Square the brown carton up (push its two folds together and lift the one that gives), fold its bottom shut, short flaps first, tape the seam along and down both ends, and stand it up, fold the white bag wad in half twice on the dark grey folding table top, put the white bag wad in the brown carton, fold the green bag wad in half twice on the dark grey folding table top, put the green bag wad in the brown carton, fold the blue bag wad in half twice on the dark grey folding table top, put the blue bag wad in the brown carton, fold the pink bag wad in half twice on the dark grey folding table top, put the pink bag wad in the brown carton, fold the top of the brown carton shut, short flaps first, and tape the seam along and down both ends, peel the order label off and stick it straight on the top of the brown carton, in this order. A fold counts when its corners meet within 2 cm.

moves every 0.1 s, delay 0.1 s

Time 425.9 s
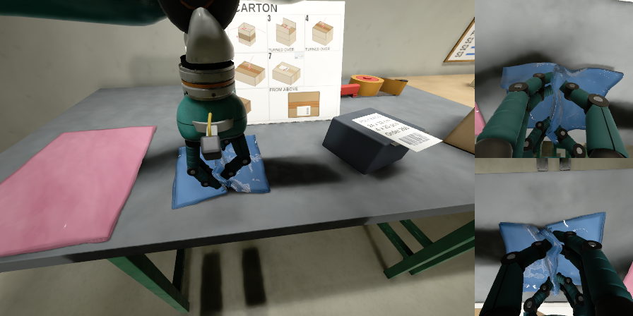C541 R491556301500600500401500486000t500492642i512505645m488506646e563475299 L489555326500600500599500514001t500513645i512496647m488496646e429488282 E493540

Rt500506496i500496497m500494496 Lt500488494i500507495m500505496
R501504499t500482503i500520502m500519501 Lt500512500i500481500m500480501
R501505499t500469503i500531502m500531501 Lt500529501i500468501m500467501
Rt500464504i500538501m500530502 Lt500533501i500461500m500467501
Rt500468500i500528500m500531499 Lt500530500i500466499m500465499
Rt500476498i500522499m500525498 Lt500521498i500473496m500473497
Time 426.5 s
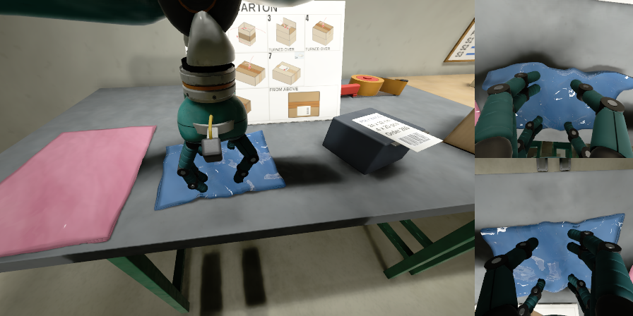C541 R491556300500600500401500486054t500462646i512534647m488532647e563475299 L488555326500600500599500514056t500539645i512465647m488466647e429488282 E493540

Rt500490499i500515499m500521498 Li500481497m500480497
Rt500503500i500510498m500514498 Lt500510499m500496500
Rt500510501i500495500m500495501 L501501500t500493501i500507501m500508502
Rt500519500i500483500m500481501 Lt500479500i500521501m500519501
Rt500527497i500475499m500471499 L500501500t500468497i500529500m500525499
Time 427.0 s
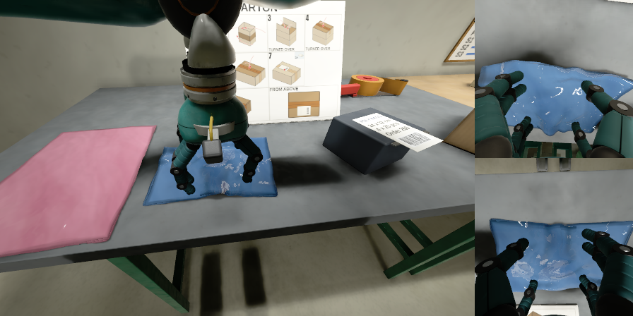C541 R491557300500600500401500486084t500451645i512551645m488553645e563475299 L488555326500600500599500514088t500552644i512446644m488448645e429488282 E493540

R500502500t500526496i500477498m500474498 Lt500472495i500525498m500523498
Rt500521495i500480497m500478497 Lt500478495i500521497m500520497
Rt500510498 L500501500t500489498i500514498m500514498
Rt500502501i500493500m500492500 Lt500497501i500507500m500507500
Rt500498503i500498502 Lt500502503i500503502
